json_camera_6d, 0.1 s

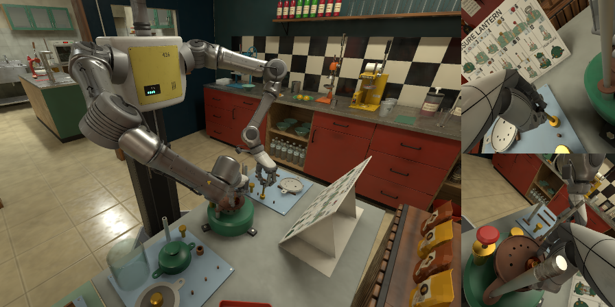R 21 180 863, 0 88 48, 46 -43 78, 29, tips 14 20 134, 16 83 136, 7 47 80, -11 43 71. L 154 138 996, -1 88 48, -74 -33 58, 6, tips 17 -38 133, 25 -60 135, 6 -62 135, -11 -47 60. Base. Camera 700, 0 -88 -48
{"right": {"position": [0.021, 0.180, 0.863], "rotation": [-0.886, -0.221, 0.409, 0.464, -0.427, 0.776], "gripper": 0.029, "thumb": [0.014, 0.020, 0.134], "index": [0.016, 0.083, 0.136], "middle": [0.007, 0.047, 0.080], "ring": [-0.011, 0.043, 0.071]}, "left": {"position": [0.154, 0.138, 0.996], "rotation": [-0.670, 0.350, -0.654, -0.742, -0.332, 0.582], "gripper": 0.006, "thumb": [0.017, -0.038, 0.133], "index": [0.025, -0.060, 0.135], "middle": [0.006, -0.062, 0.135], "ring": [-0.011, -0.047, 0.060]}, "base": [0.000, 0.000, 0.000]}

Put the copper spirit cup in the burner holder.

{"right": {"position": [0.020, 0.181, 0.863], "rotation": [-0.886, -0.220, 0.409, 0.464, -0.425, 0.777], "gripper": 0.022, "thumb": [0.015, 0.026, 0.134], "index": [0.016, 0.078, 0.136], "middle": [0.007, 0.047, 0.080], "ring": [-0.011, 0.043, 0.071]}, "left": {"position": [0.154, 0.138, 0.996], "rotation": [-0.670, 0.350, -0.654, -0.742, -0.332, 0.582], "gripper": 0.000, "thumb": [0.015, -0.043, 0.132], "index": [0.025, -0.057, 0.134], "middle": [0.006, -0.059, 0.134], "ring": [-0.011, -0.046, 0.060]}, "base": [0.000, 0.000, 0.000]}
